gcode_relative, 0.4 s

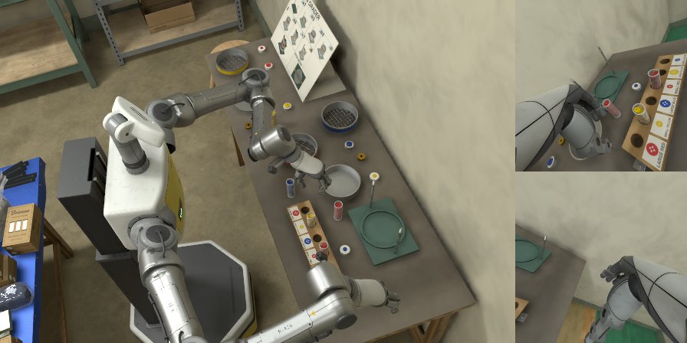R 622 -451 302, 0 0 -100, 100 0 0, 104, tips 9 -10 133, 25 112 135, 7 113 135, -11 113 131. L 558 29 136, 1 -2 -100, -93 38 -1, 42, tips 14 -22 134, 26 -80 135, 7 -80 135, -11 -43 70. Base. Camera 428 -920 1597, -2 58 -81, 99 -10 -10

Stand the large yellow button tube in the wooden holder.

T1 G91 G1 X0.0 Y0.4 Z0.2
T2 G91 G1 X-5.1 Y110.6 Z-0.5 A0.1 B-0.2 C-8.0 S42.5
